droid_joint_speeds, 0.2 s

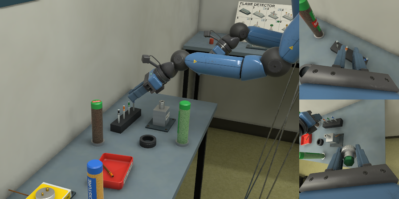R joints -11 -26 130 0 -59 -152, 422 -150 172, 69 14 -71, -16 -93 -33, 37. L joints -25 22 68 -22 -43 -150, 690 -3 124, 76 -7 -64, -8 -100 0, 23. Torso joints 819. Camera 690 1225 651, -5 -91 -40, -100 4 3

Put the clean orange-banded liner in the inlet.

[0.00, 0.01, -0.01, 0.00, 0.00, 0.00, 0.98, -0.04, -0.03, 0.04, -0.13, -0.06, 0.18, 0.76, 0.000]
